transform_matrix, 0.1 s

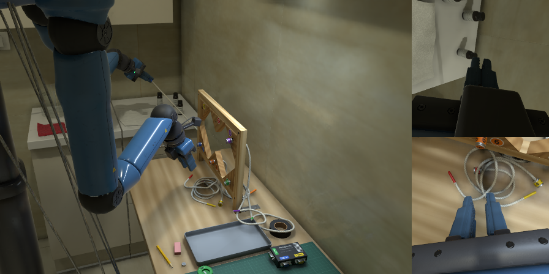R 422 5 110, 43 12 -89, 28 -96 1, 20. L 567 703 195, 79 15 -59, 61 -14 78, 5. Base. Camera -73 -957 731, 45 78 -43, 87 -49 2
right matrix: 0.858 0.283 0.430 0.422 0.255 -0.959 0.122 0.005 0.447 0.005 -0.895 0.110; gripper: 0.020
left matrix: -0.034 0.606 0.794 0.567 0.980 -0.136 0.146 0.703 0.196 0.784 -0.590 0.195; gripper: 0.005
base: 0.000 0.000 0.000

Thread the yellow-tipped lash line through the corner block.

right matrix: 0.878 0.211 0.430 0.422 0.190 -0.978 0.091 0.002 0.439 0.001 -0.898 0.107
left matrix: -0.019 0.614 0.789 0.569 0.983 -0.131 0.126 0.690 0.181 0.778 -0.601 0.190; gripper: 0.000
